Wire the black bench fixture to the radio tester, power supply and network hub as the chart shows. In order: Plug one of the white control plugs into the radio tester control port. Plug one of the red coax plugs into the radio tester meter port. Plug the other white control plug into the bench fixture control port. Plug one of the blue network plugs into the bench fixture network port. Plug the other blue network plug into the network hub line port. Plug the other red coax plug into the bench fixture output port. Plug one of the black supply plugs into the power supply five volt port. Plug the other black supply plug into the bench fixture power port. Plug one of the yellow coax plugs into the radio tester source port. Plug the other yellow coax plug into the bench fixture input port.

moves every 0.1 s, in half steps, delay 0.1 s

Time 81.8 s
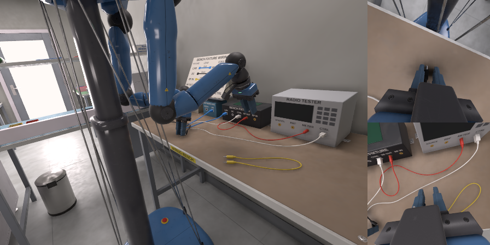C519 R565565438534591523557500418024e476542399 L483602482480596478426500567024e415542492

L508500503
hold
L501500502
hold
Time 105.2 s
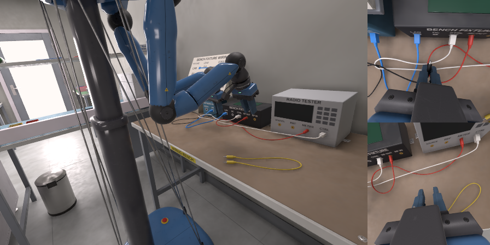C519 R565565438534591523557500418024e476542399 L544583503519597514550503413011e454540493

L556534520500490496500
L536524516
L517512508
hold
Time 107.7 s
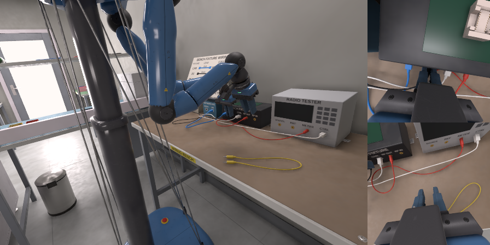C519 R564565438534591523557500418024e476542399 L560591510519597515559501419011e469534496

hold
L519498513502498495500
L510500506
L500500500502500495500
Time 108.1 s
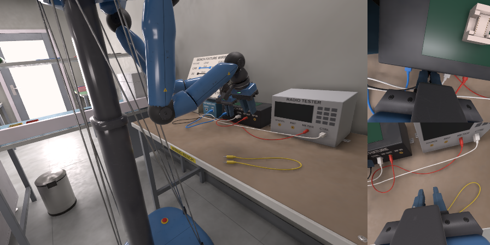C519 R564565438534591523557500418024e476542399 L560591510519597514559501419011e470533496

L499500498
L499500498
hold
hold
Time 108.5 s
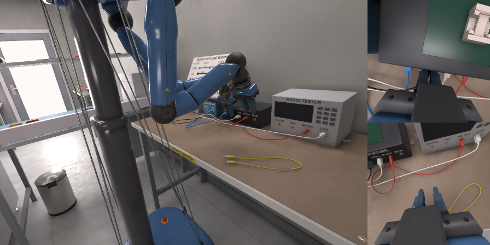C519 R565565439534591523557500418024e476542399 L560591510521597515559500419011e468534496

hold
hold
L499500498500500500513
hold
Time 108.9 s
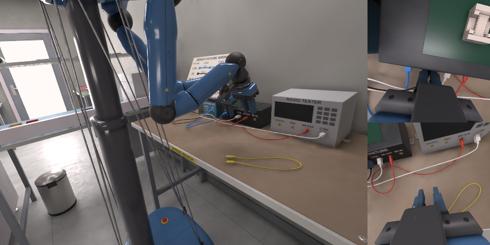C519 R565565438534591523557500418024e476542399 L560591510521597516559500419011e468534496

hold
hold
hold
hold
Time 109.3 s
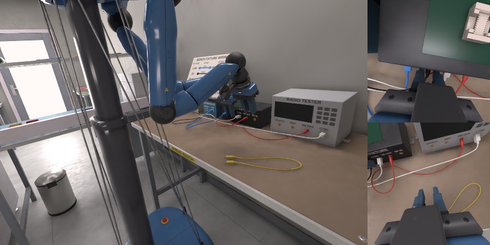C519 R565565438534591523557500418024e476542399 L560591510521597516559500419024e468534495

L497490499
L493474499
L477464498501500497500
L453460500505500496500
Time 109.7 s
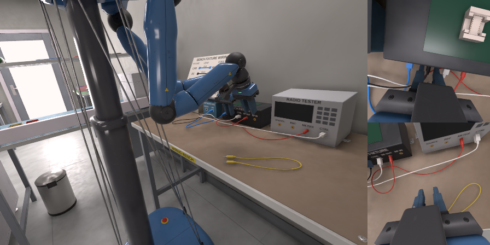C519 R565565438534591523557500418024e476542399 L559587510522596516559500419024e467534495

L434460511507502492500
L426464522507504488500
L428466530509502487500
L433468532508502489500
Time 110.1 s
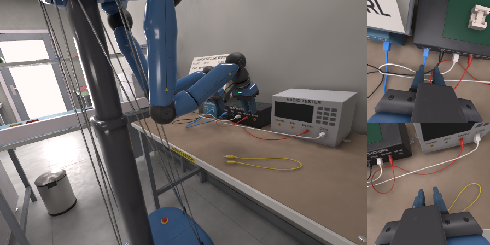C519 R565565438534591523557500418024e476542399 L545579513529594520558499418024e452540495

L448472525506502493500
L464478517
L480486509
hold
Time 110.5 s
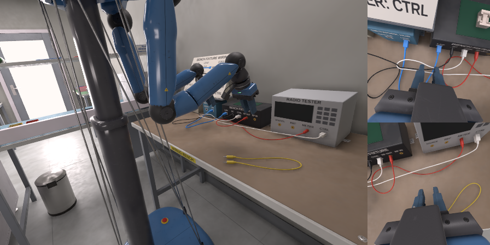C519 R565565438534591523557500418024e476542399 L534573517534591523557500418024e439543494

hold
L500500500
hold
B501498499
B501490499
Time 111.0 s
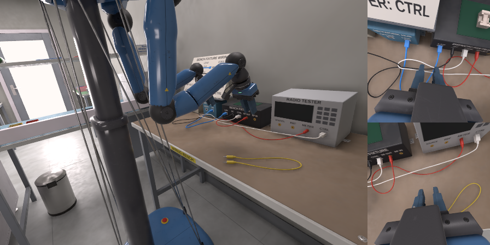C519 R565565438534591523557500418024e476542399 L534573517533591523557500418024e439543494

B501479500
B502469500
B503461499
B503454499
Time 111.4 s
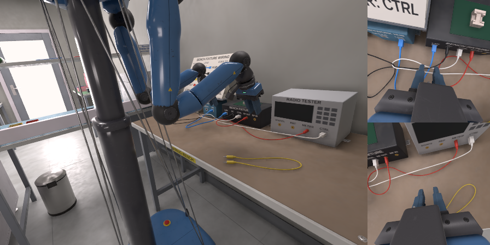C519 R569565433534591522557499418024e481542392 L539573512534591522557499418024e444543488

B503450499
B503449499
B503450499
B503453499
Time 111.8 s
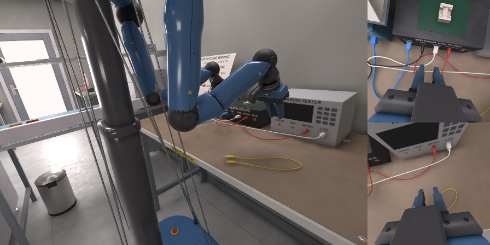C519 R584565414534591523556500417024e494542375 L553573493533591523557500418024e458543470

B503458499
B502465499
B501473500
B501484500
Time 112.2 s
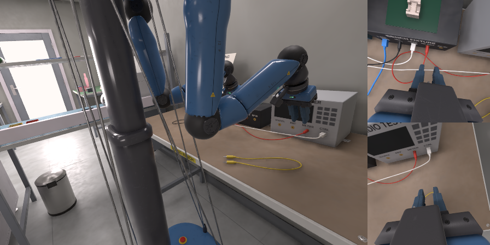C519 R596565398534591523556500417024e506542360 L566573478533591523556500417024e470543455

R495496504500500500500 B501494500
hold
R494498507
hold
